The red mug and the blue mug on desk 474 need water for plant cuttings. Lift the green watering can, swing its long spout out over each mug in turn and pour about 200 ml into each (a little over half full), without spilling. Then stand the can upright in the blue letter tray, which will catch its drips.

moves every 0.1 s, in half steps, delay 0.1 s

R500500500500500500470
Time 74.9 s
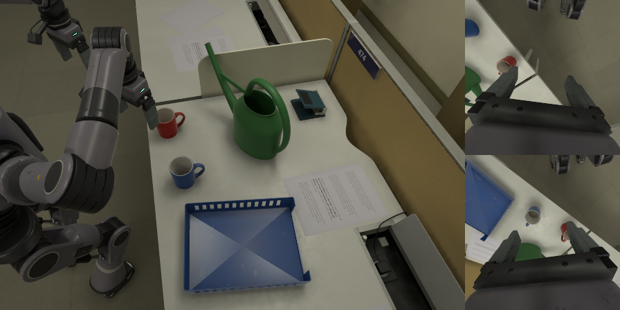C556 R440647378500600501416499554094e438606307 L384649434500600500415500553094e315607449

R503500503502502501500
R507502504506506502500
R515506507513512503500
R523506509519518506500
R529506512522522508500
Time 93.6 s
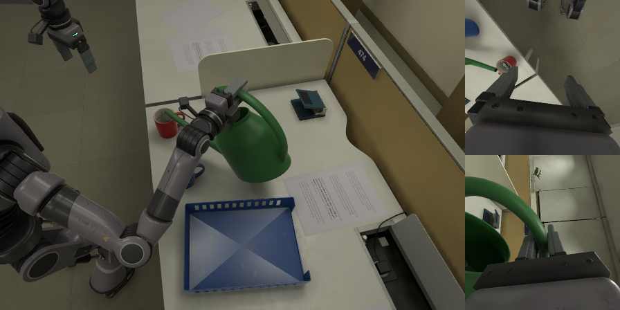C556 R508639398556499583492400505023e441680307 L385649434500600500415500553094e315607449

R515494489504500508500
R513494490505500507500
R512494489505500507500
R511494491505500507500
R509494492503500505500
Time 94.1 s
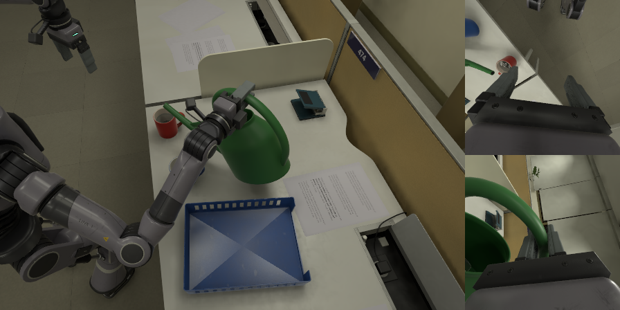C556 R512639395556500583501400499023e441680307 L385649434500600500415500553094e315607449

R505494494502500504500
R504494495502500504500
hold
R500492497502500501500
hold
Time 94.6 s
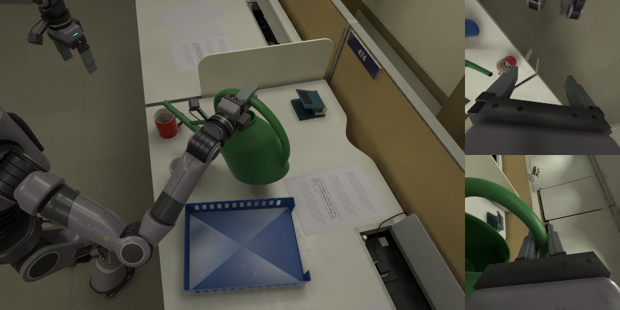C556 R514640394556500583505400498023e442680307 L385649434500600500415500553094e315607449

R498494499
hold
hold
hold
R498488499502500501500
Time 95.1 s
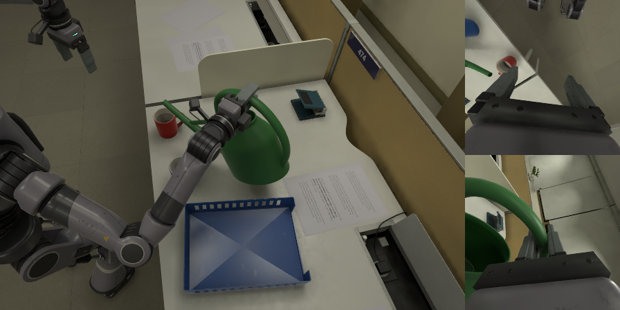C556 R514639394556500583505400497023e442680307 L385649434500600500415500553094e315607449

R500482494
R500472487503500503500
R505464478502500504500
R510456467503500505500
R515454455506502505500
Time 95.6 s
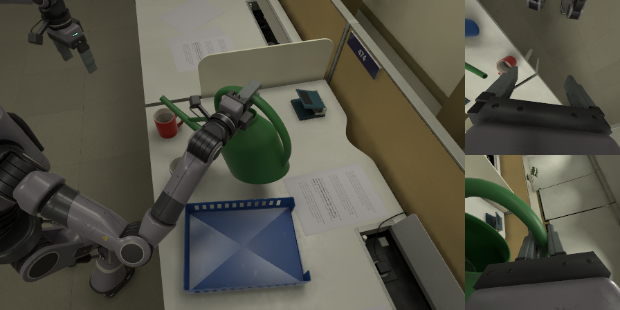C556 R515634391556501583509400496023e443677307 L385649434500600500415500553094e315607449

R522456440506502505500
R529462425505502507500
R533474412
R536486405
R539492402
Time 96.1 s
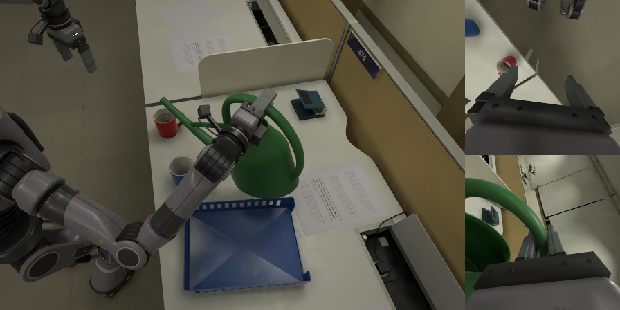C556 R523626371556501583513401493023e443673304 L384649434500600500415500553094e315607449

R538494403501502498500
R533500412500502497500
R529508422498502496500
R526512435497502495500
R521512444497502495500
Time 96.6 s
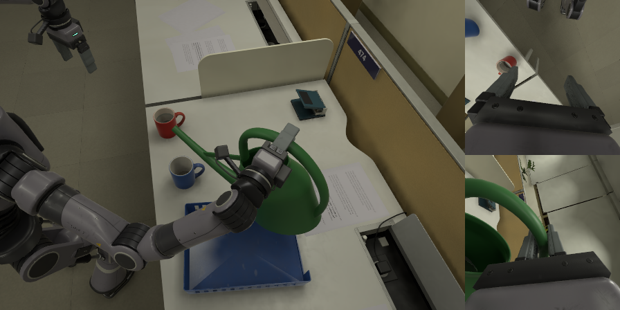C556 R532629348556501583510401494023e444671303 L385649434500600500415500553094e315607449

R516510456497502495500
R512510468498502496500
R506506481498502496500
R503502490
R500498494
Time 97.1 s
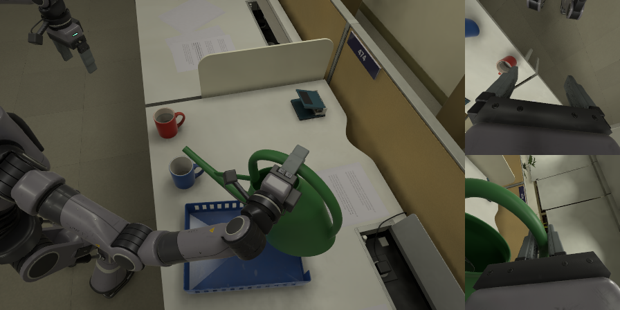C556 R536633339557501582505400497023e444669302 L385649434500600500415500553094e315607449

hold
hold
hold
hold
hold
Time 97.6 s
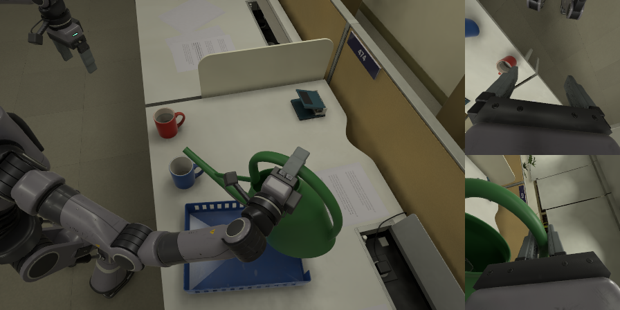C556 R536633338557501582506400497023e444669302 L385649434500600500415500553094e315607449

R499492502
hold
hold
R497494500
hold
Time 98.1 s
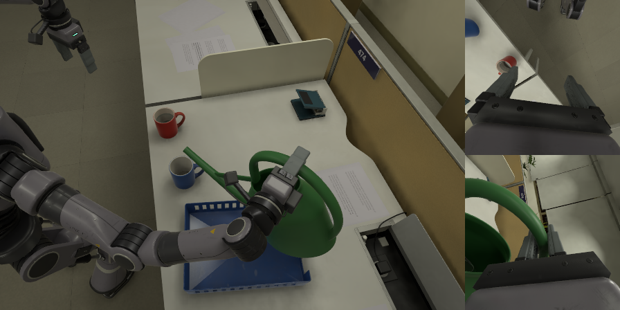C556 R536633338557501582506400497023e444669302 L385649434500600500415500553094e315607449

hold
R496494502
R493494502498500499500
R490494502498500496500
R489494504497500495500
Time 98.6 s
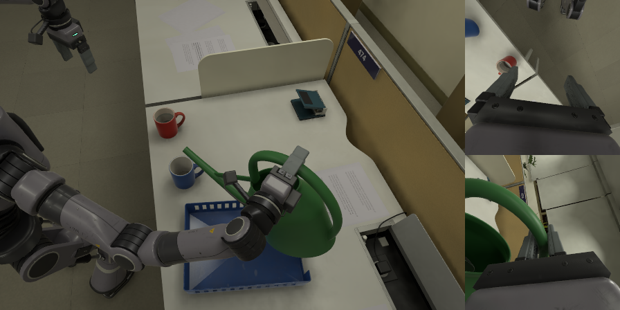C556 R536633338557501582505400497023e444670302 L385649434500600500415500553094e315607449

R486494507497500495500
R484494507497500495500
R482494509497498495500
R482492509495498493500
R482492509495500490500
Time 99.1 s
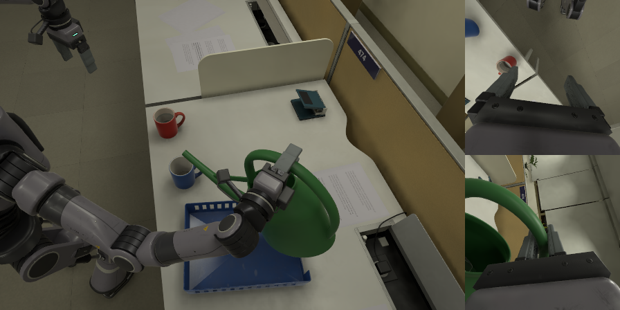C556 R532633340557501582501400500023e443673302 L385649434500600500415500553094e315607449

R481494510495500490500
R482492511495500490500
R484488510494500492500
R484484510494500492500
R484480510494498492500
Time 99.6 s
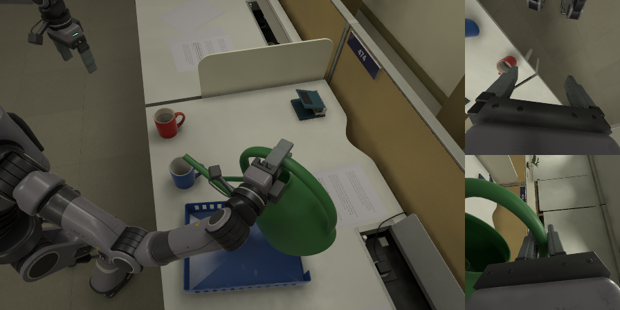C556 R528632342557501582494400505023e441676303 L385649434500600500415500553094e315607449

R484478510495498490500
R487478510495500490500
R488482508495500493500
R489484507495500493500
R492486504
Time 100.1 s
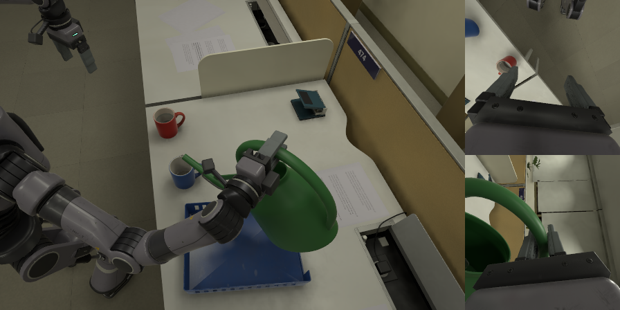C556 R525628345557501582489401508023e441676302 L385649434500600500415500553094e315607449

R493488502497500495500
hold
R496492502
hold
hold
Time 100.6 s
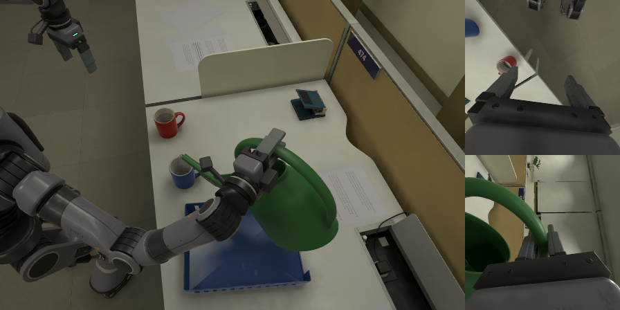C556 R525627345557501582488401509023e441675302 L385649434500600500415500553094e315607449

hold
hold
hold
hold
hold
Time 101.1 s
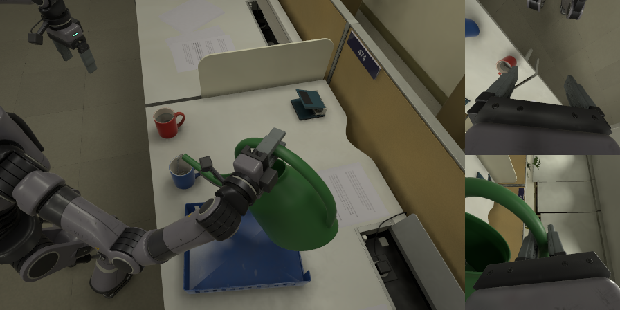C556 R525627345557500582488401509023e441675302 L385649434500600500415500553094e315607449

hold
hold
hold
hold
hold
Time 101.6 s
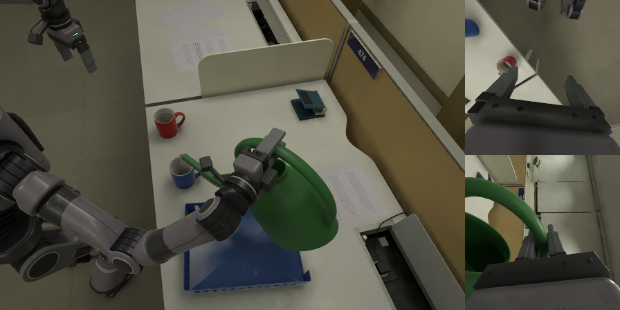C556 R525627345557500582488401509023e441675302 L385649434500600500415500553094e315607449

hold
hold
hold
hold
hold
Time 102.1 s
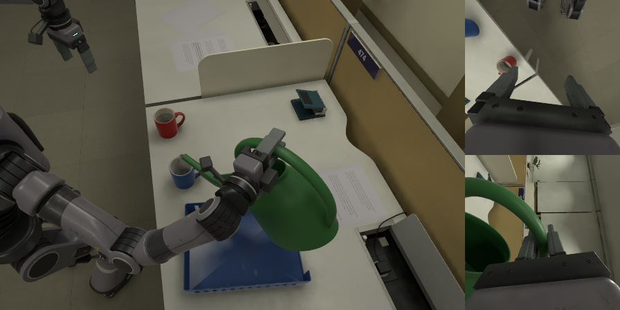C556 R525627345557500582488401509023e441675302 L385649434500600500415500553094e315607449

hold
hold
hold
hold
hold
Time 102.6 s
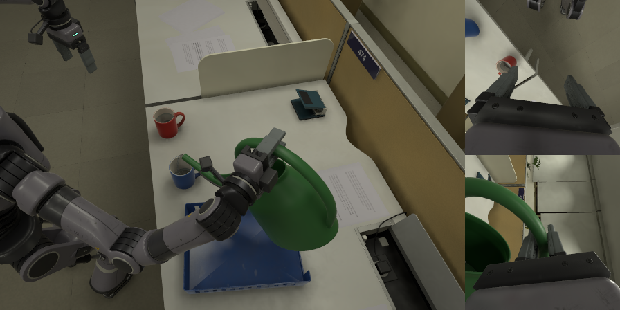C556 R525627345557500582488401509023e441675302 L385649434500600500415500553094e315607449

hold
hold
hold
hold
hold
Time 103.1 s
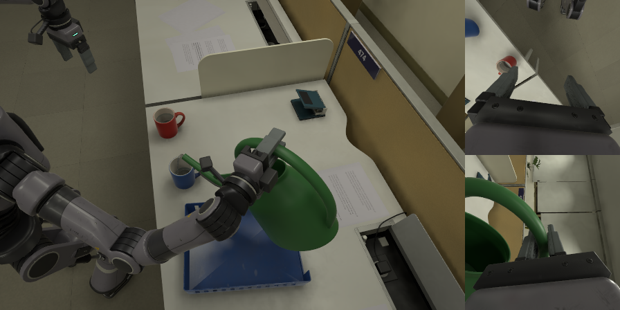C556 R525627345557500582488401509023e441675302 L385649434500600500415500553094e315607449

hold
hold
hold
hold
hold
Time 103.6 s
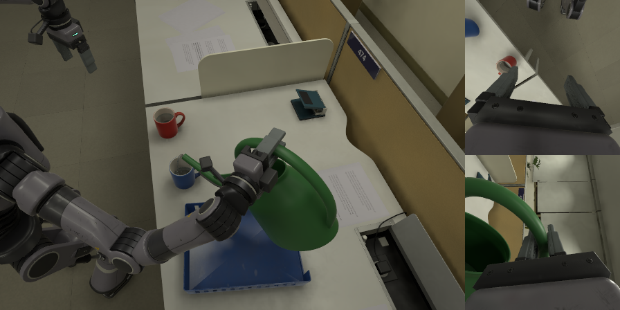C556 R525627345557500582487401509023e441675302 L385649434500600500415500553094e315607449

hold
hold
hold
hold
hold
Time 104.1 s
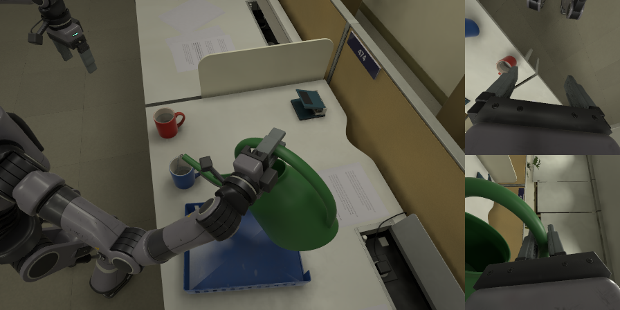C556 R525627345557500582487401509023e441675302 L385649434500600500415500553094e315607449

hold
hold
hold
hold
hold
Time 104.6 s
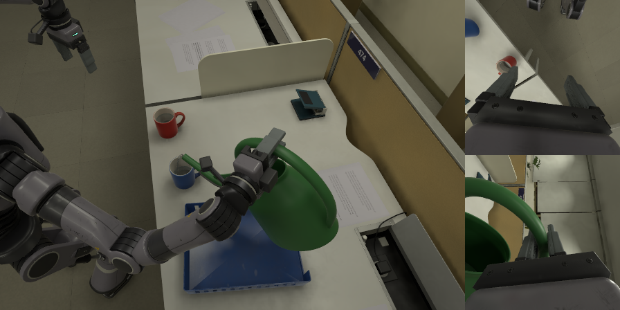C556 R525627345557500582487401509023e441675302 L385649434500600500415500553094e315607449

hold
hold
hold
hold
hold
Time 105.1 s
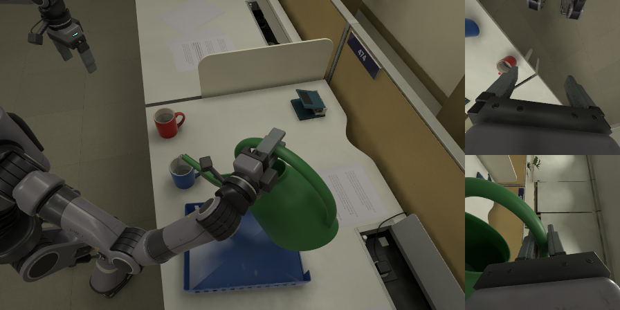C556 R525627345557500582487401509023e441675302 L385649434500600500415500553094e315607449

hold
hold
hold
hold
hold
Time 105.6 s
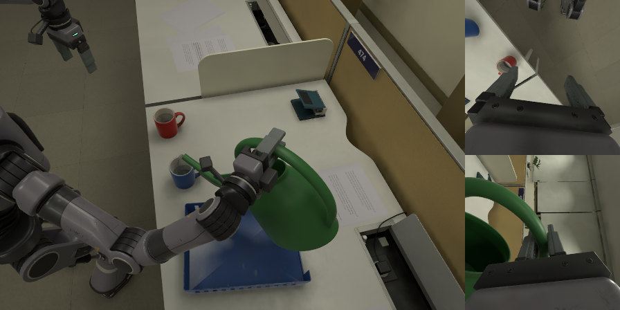C556 R525627345557500582487401509023e441675302 L385649434500600500415500553094e315607449

hold
hold
hold
hold
hold
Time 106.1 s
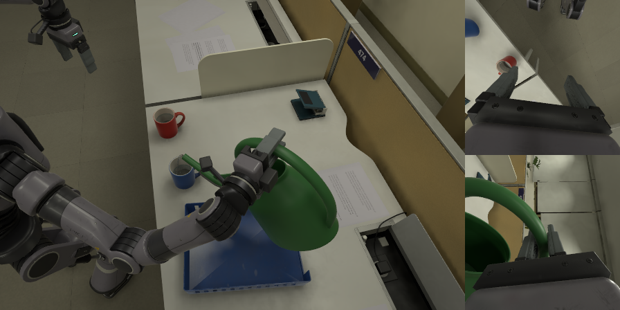C556 R525627345557500582487401509023e441675302 L385649434500600500415500553094e315607449

hold
hold
hold
hold
hold
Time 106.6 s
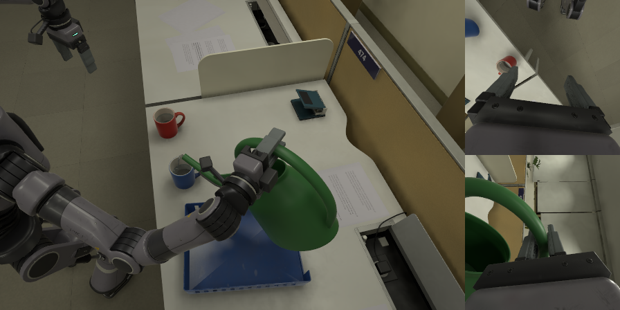C556 R525627345557500582487401509023e441675302 L385649434500600500415500553094e315607449

hold
hold
hold
hold
hold
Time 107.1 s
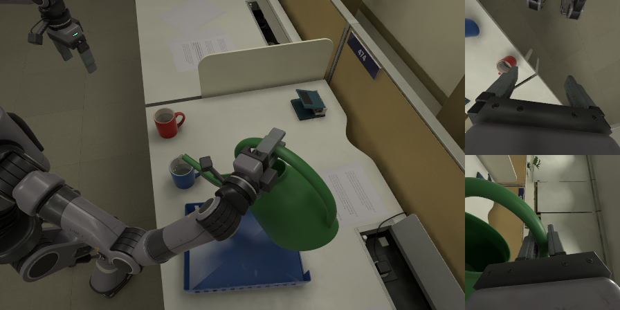C556 R525627345557500582487401509023e441675302 L385649434500600500415500553094e315607449

hold
hold
hold
hold
hold
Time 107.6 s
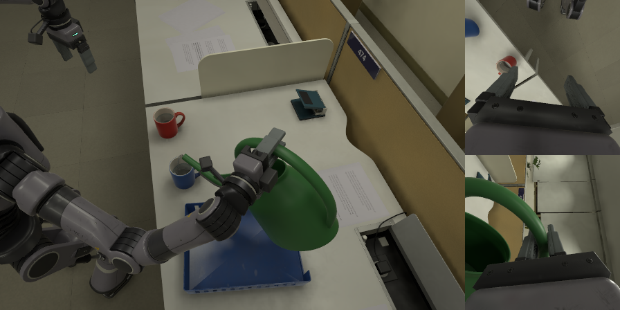C556 R525627345557500582487401509023e441675302 L385649434500600500415500553094e315607449

hold
hold
hold
hold
hold
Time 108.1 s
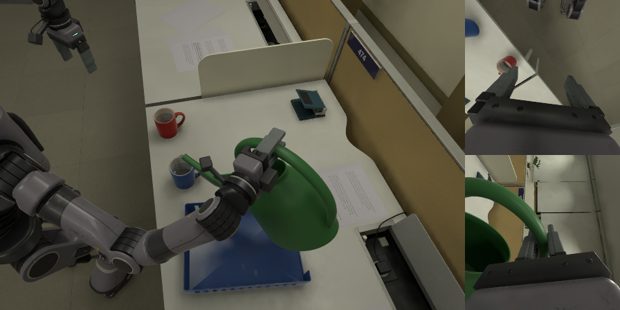C556 R525627345557500582487401509023e441675302 L385649434500600500415500553094e315607449

hold
hold
hold
hold
hold
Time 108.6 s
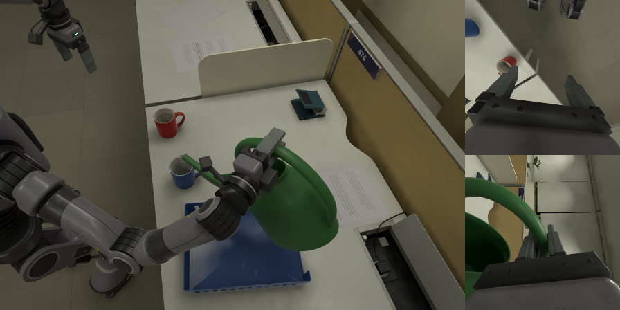C556 R525627345557500582487401509023e441675302 L385649434500600500415500553094e315607449

hold
hold
R503500497498500499500
R506508492502500501500
R512514489503500505500
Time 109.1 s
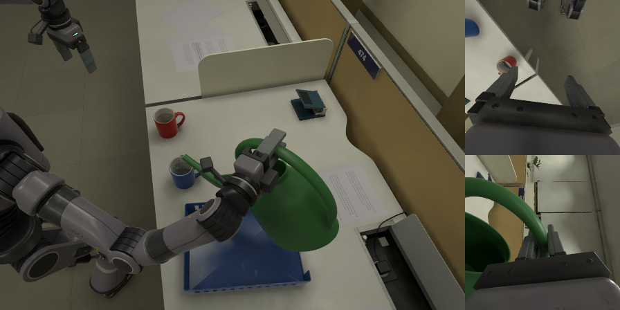C556 R525628345557500582488401509023e441675302 L384649434500600500415500553094e315607449

R516518487504500508500
R516514487504500508500
R517510486505502507500
R517504486506502508500
R517498486505500510500
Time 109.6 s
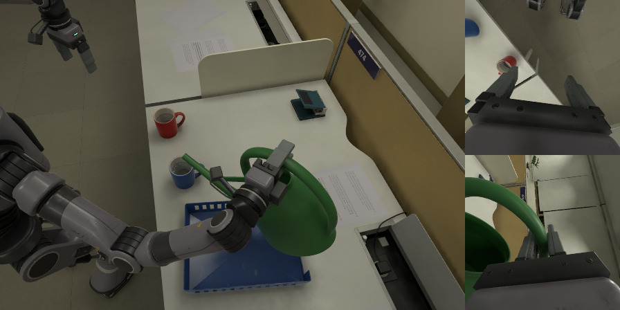C556 R530633341557500582496400503023e442675302 L384649434500600500415500553094e315607449

R516494487505500510500
R513494488505502507500
R511496491505502507500
R509494492505500507500
R508494494505500507500
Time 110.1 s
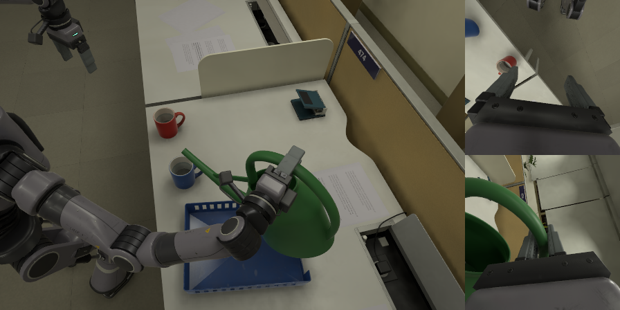C556 R534633338557500582504400498023e443672302 L385649434500600500415500553094e315607449

R505496494503500505500
R503496497
R501494498500500503500
hold
hold
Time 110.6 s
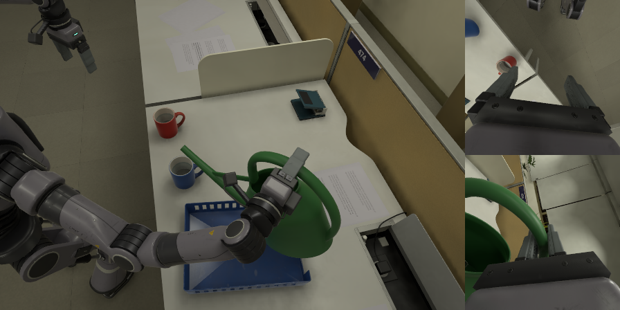C556 R536633337557501582508400496023e444669302 L384649434500600500415500553094e315607449

R497496500
hold
hold
hold
R497490497502500501500
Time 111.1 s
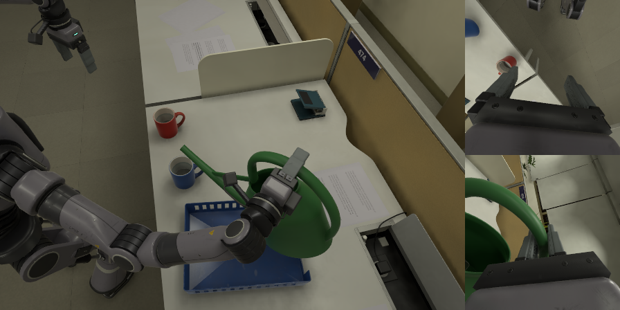C556 R536633337557501582508400496023e444669302 L384649434500600500415500553094e315607449

R497482495503500503500
R496470486505500507500
R495462478507500511500
R493466462511498515500
R489476448514498517500
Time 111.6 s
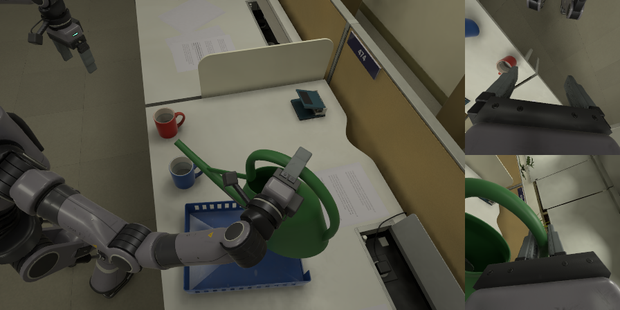C556 R535628333557501582514401492023e444665300 L384649434500600500415500553094e315607449

R490488441516500521500
R490496444519500524500
R489512454519500524500
R491532464516500521500
R497562476513500519500
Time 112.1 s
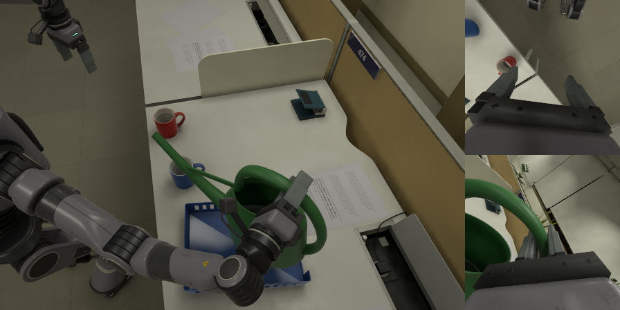C556 R532628319556501583533408478023e444662298 L384649434500600500415500553094e315607449

R499582489511500518500
R501590496511500515500
R500582500509500511500
R500570500505500510500
R500556500
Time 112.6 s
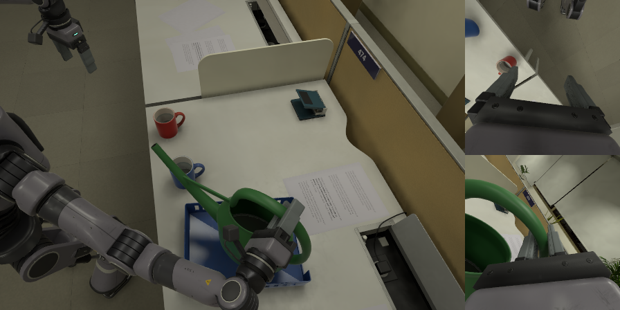C556 R532651317556500583542414471023e441674301 L384649434500600500415500553094e315607449

R498546499
R499536502
R499528502
R500518500503500505500
R498508499505500507500
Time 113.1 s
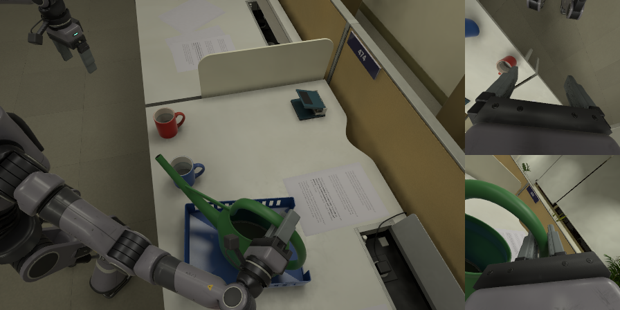C556 R532662317556500583543414472023e439679302 L384649434500600500415500553094e315607449

hold
R499498502502500504500
hold
R500498500500500500539
hold
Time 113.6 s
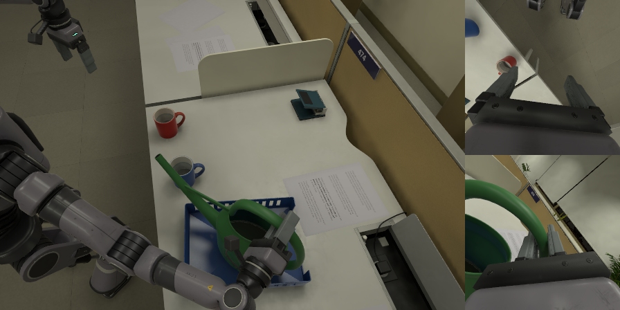C556 R532663317556500583544415471023e439680302 L384649434500600500415500553094e315607449

hold
hold
hold
hold
R498506499
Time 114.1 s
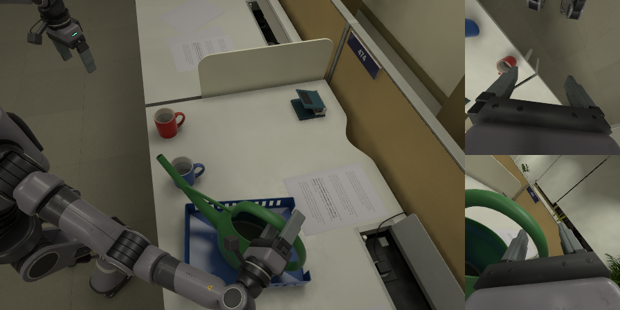C556 R532662317556500583544415471062e439680302 L384649434501600500415500553094e315607449

R490504487
R481500470
R466500450
R455500436
R450492426
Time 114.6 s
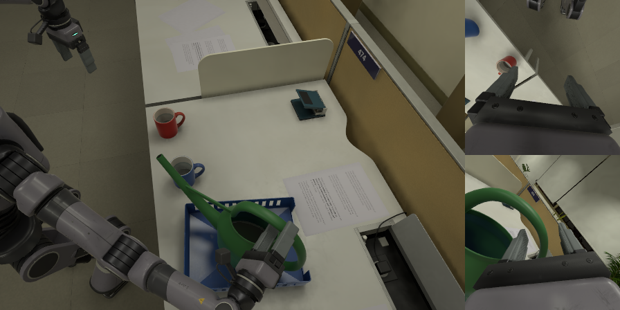C556 R526663308556500583544415470062e437681299 L384649434500600500415500553094e315607449

R448482425500498500500e488488471
R450472429e492480472
R455466436
R466470450
R477478465
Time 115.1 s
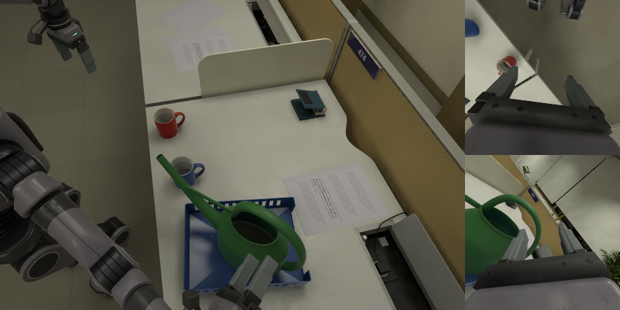C556 R513657289556500583544415470062e433678291 L384649434501600500415500553094e315607449

R489488482
hold
hold
hold
hold
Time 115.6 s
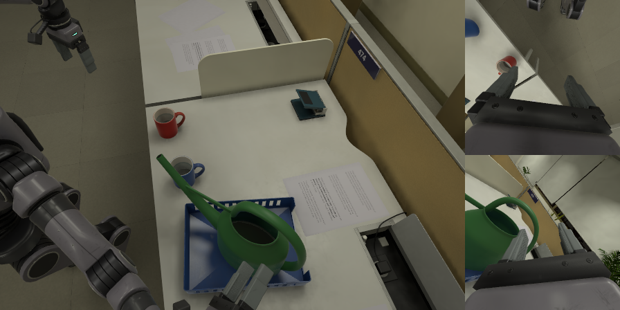C556 R511654286556500583544415470062e433675289 L384649434500600500415500553094e315607449

hold
R503502500
hold
hold
hold
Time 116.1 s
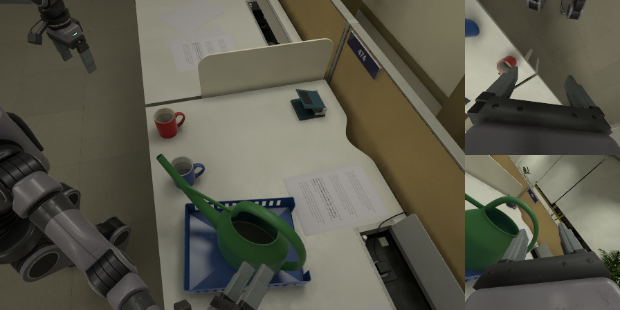C556 R511655286556500583544415471062e433675289 L384649434500600500415500553094e315607449

hold
hold
hold
hold
hold
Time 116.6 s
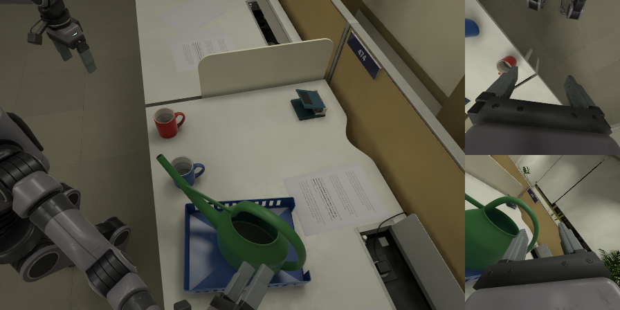C556 R511655286556500583544415471062e433675289 L384649434500600500415500553094e315607449

hold
hold
hold
hold
hold
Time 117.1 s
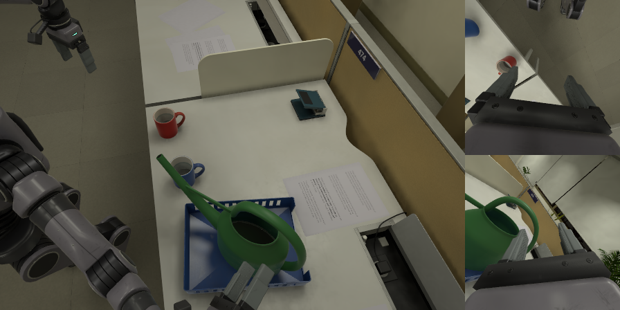C556 R511655286556500583544415471062e433675289 L384649434500600500415500553094e315607449

hold
hold
hold
hold
hold
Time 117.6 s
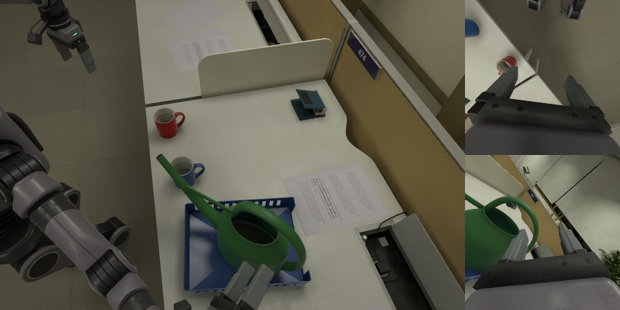C556 R511655286556500583544415471062e433675289 L384649434500600500415500553094e315607449

done
